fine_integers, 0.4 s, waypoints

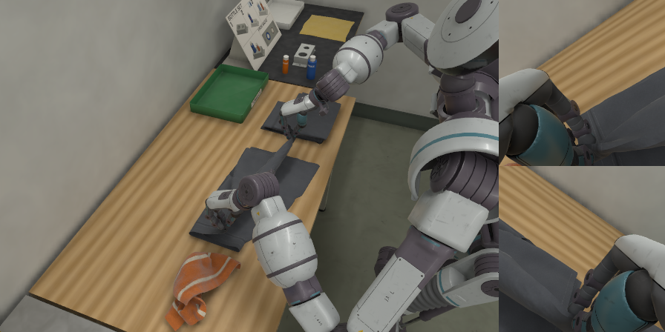R 552 -210 145, 1 0 -100, 100 0 1, 0, tips 20 51 152, 32 64 155, 4 63 153. L 637 214 97, 1 -1 -100, -100 1 -1, 0, tips 23 -49 152, 33 -68 155, 7 -64 153. Base. Camera 275 949 1136, 25 -67 -70, -94 -35 0
55184,-20970,14519,22219,22113,109,0,2012,5120,15185,3176,6356,15451,436,6276,15317,63657,21433,9694,-22069,22308,-172,0,2292,-4916,15238,3299,-6831,15514,652,-6435,15344,0,0,0

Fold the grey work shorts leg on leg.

53943,-20944,13147,22233,22118,91,0,2505,8154,13765,2824,4145,14381,625,5320,14819,63006,21481,8825,-22109,22340,-141,0,2606,-8076,13795,2852,-4414,14402,621,-5543,14911,15,0,-1
